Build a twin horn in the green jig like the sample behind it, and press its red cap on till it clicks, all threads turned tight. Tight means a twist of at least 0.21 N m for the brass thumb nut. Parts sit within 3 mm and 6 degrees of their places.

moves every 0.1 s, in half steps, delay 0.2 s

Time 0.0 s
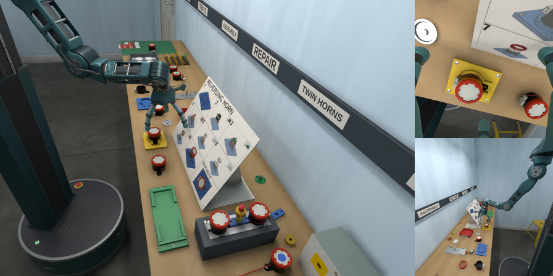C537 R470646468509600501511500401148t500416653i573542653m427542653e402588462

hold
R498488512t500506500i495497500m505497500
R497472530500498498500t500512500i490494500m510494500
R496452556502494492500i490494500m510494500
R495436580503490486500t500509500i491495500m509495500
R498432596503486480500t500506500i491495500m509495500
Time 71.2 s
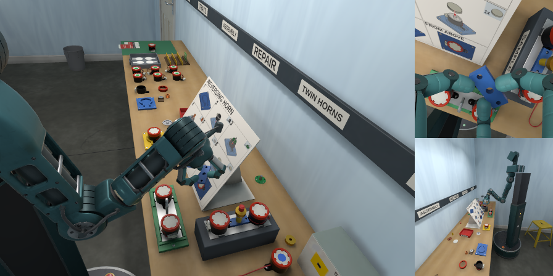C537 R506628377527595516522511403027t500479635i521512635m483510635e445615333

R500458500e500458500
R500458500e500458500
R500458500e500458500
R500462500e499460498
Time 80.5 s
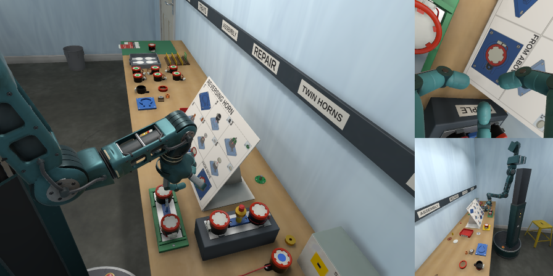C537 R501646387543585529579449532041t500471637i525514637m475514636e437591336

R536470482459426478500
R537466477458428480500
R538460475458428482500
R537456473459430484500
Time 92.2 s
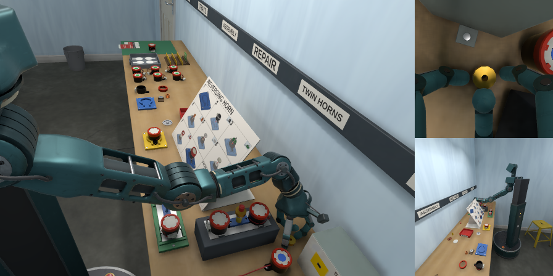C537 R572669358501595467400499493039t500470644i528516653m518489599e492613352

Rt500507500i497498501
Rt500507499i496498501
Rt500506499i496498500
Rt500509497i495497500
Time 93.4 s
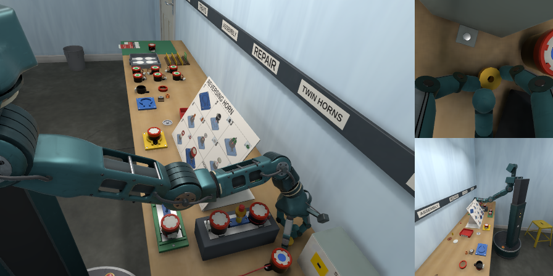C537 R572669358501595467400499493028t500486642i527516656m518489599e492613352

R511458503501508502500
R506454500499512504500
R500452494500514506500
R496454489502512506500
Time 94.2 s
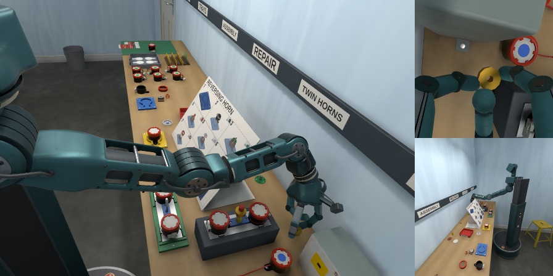C537 R573652356492595469400493505028t500485643i527515655m518489599e498601353

hold
hold
R491478499504506494500
R482456495510512486500
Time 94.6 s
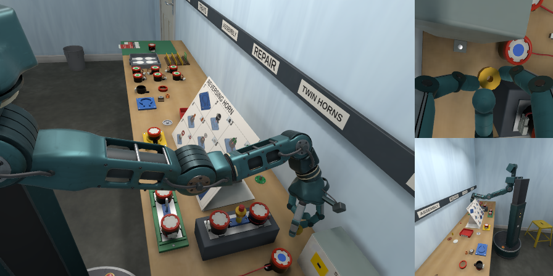C537 R573651356491595469401492507028t500485643i527515655m518489599e499600353

R470436487517522480500
R461424477522530476500
R453424465525538475500
R447432454526542477500
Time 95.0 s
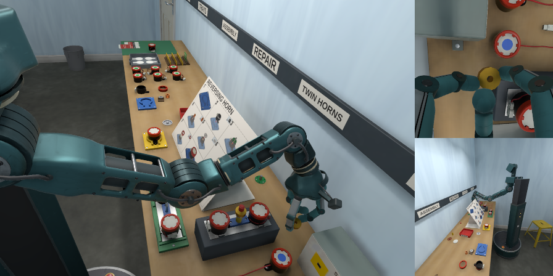C537 R568638354501598482402505522028t500485643i527515655m518489599e494612350

R438454445525542479500
R425478438519540481500
R414504438513538481500
R409524441508532479500
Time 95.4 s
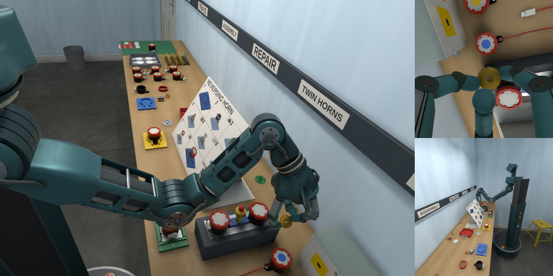C537 R556629345514599496413514548028t500485643i527515655m518489599e490619344

R417534452504526480500
R428534460501520485500
R439532469498514488500
R447530473498512488500
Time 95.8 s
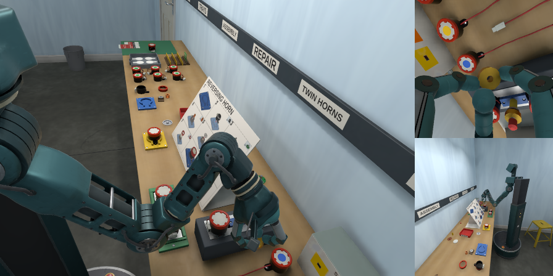C537 R537634332530595497430524568028t500485643i527515655m518489599e471638337

R445532474500512487500
R440534471500514487500
R450530474498512488500
R465522482499508490500
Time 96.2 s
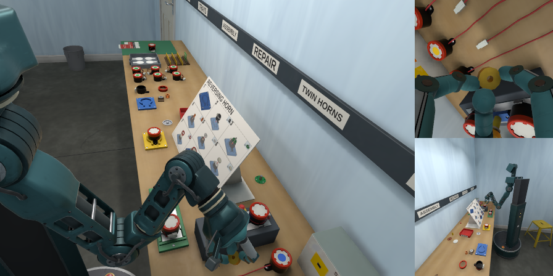C537 R524641326539592494440530574028t500485643i527515655m518489599e454647334

R480512492500504494500
hold
hold
hold
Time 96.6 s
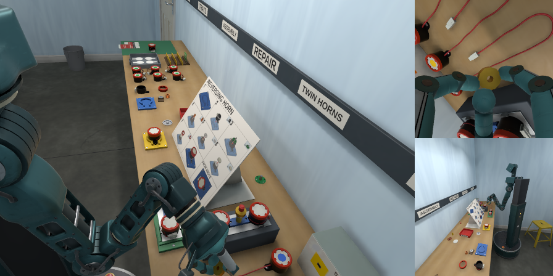C537 R519644324544590492445534576028t500485643i527515655m518489599e445649332

hold
B500500498
B500500492
B500500481
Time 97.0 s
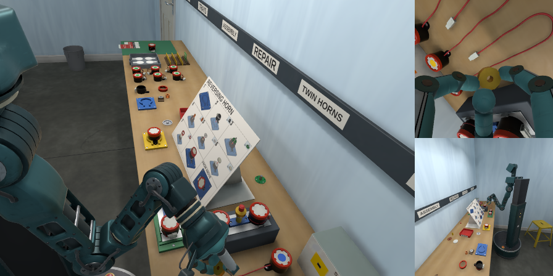C537 R520644324543590492445534576028t500485643i527515655m518489599e445649332

R499500498 B500500468
B500500457
B500500448
R499500498 B500500441
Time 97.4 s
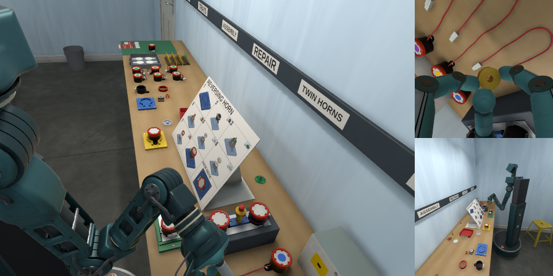C537 R518644314542590488451534581028t500485643i527515655m518489599e444649328

B500500434
B500500428
B500500424
B500500422
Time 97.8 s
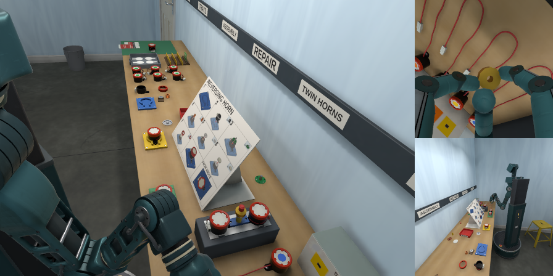C537 R512644293539590480468534588028t500485643i527515655m518489599e442650321

R499498498 B500500422
B500500422
B500500426
B500500431
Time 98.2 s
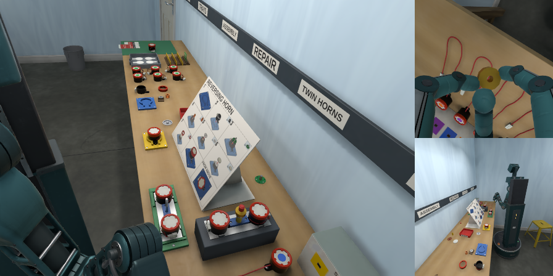C537 R500644272534590472487534593028t500485643i527515655m518489599e439650315

B500500437
R502500501 B500500445
B500500454
B500500464
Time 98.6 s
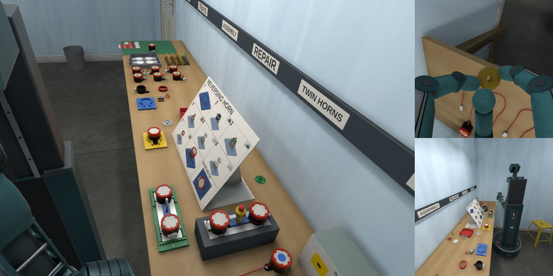C537 R485644254528590466506534594028t500485643i527515655m518489599e434649309

B500500475
B500500486
R501500503 B499500496
B494500500
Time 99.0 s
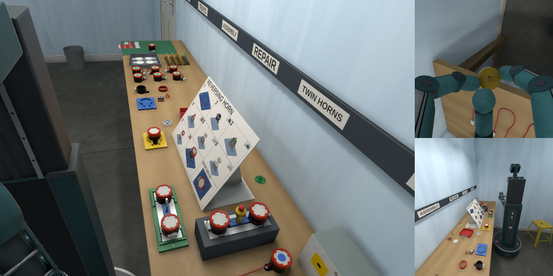C537 R477644246525590463516534593028t500485643i527515655m518489599e430649306

B487500501
B479500501
B471500501
B464500500
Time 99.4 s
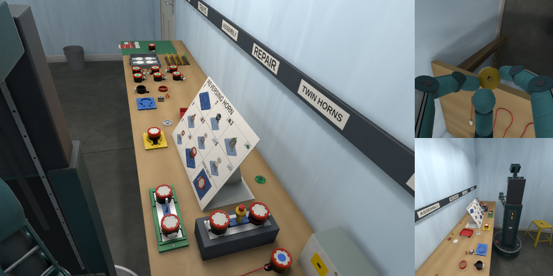C537 R476644250524590464516533593028t500485643i527515655m518489599e429650308

B458500500
B453500500
B448500501
B442500501
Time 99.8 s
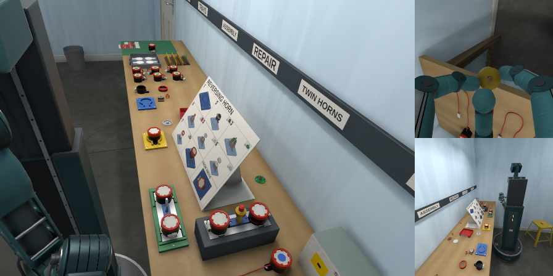C537 R471644266524590463516534593028t500485643i527515655m518489599e425650323

B438500501
B435500500
B432500500
B430500501
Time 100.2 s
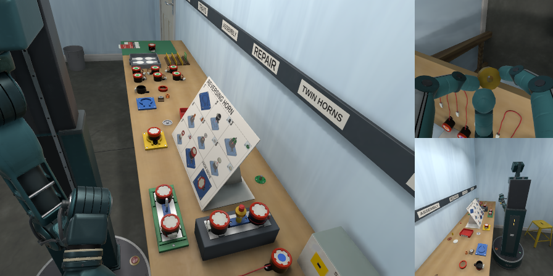C537 R464644295525590463515534593028t500485643i527515655m518489599e417650354

B429500501
B428500501
B429500500
B430500501
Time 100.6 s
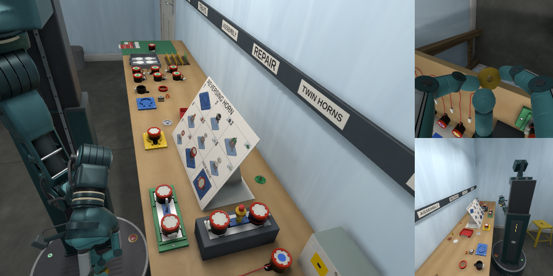C537 R455644325525590463515534593028t500485643i527515655m518489599e408650384

R501500498 B432500501
B435500501
B438500500
B442500500
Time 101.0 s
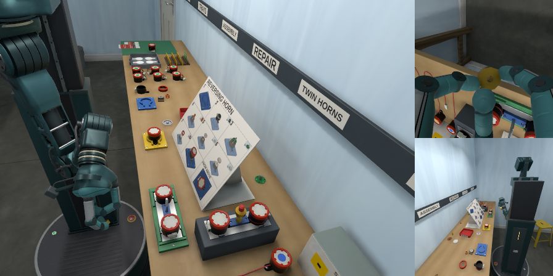C537 R448644350525590463515534593028t500485643i527515655m518489599e402650405

B448500500
B453500500
B459500501
B465500501
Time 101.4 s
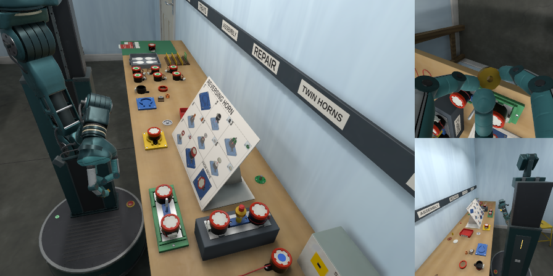C537 R440644376525590463515534593028t500485643i527515655m518489599e393649435

B472500500
B479500500
B487500500
B494500500
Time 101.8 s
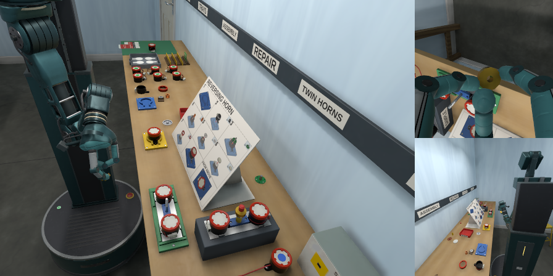C537 R437644389525590463515534593028t500485643i527515655m518489599e390649447

B499500504
B500500513
B500500525
R501498503 B500500537
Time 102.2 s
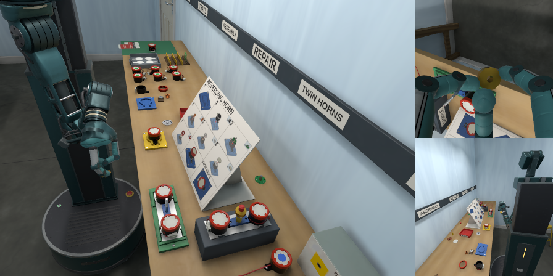C537 R438644391525590464513534593028t500485643i527515655m518489599e390649449

B500500547
R502500501 B500500555
B500500562
B500500569
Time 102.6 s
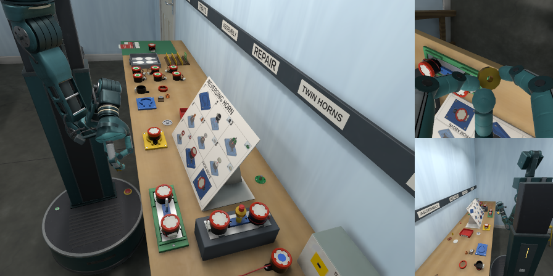C537 R449644401530590468501534594028t500485643i527515655m518489599e394649452

B500500573
R500500503 B500500577
B500500578
B500500579
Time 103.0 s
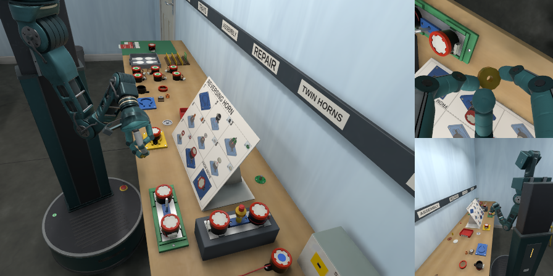C537 R462644418536590474483534593028t500485643i527515655m518489599e398649457

B500500577
B500500573
B500500568
B500500562
